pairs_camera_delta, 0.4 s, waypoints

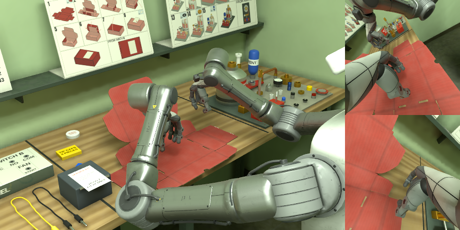R 107 -17 1631, 9 94 33, -48 -25 84, 27, tips 15 21 122, 17 81 123, 7 47 81, -11 43 71. L -9 95 1416, 2 91 42, -58 35 -74, 59, tips 13 -14 134, 25 -89 135, 6 -90 135, -11 -90 131. Base. Camera 1573, -2 -90 -43

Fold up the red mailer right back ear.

R: position x=-10 y=+50 z=+21 rotation rx=+1.6 ry=+3.0 rz=+2.5 grip=+1 thumb thumb_x=+0 thumb_y=+0 thumb_z=+0 index index_x=+0 index_y=-1 index_z=+0 middle middle_x=+0 middle_y=+0 middle_z=+0 ring ring_x=+0 ring_y=+0 ring_z=+0 | L: position x=-26 y=+32 z=+55 rotation rx=-0.5 ry=+0.4 rz=+1.0 grip=+1 thumb thumb_x=+0 thumb_y=+2 thumb_z=+0 middle middle_x=+0 middle_y=+1 middle_z=+0 ring ring_x=+0 ring_y=+0 ring_z=+0 | base forward=+0 left=+0 turn_left=+0.0
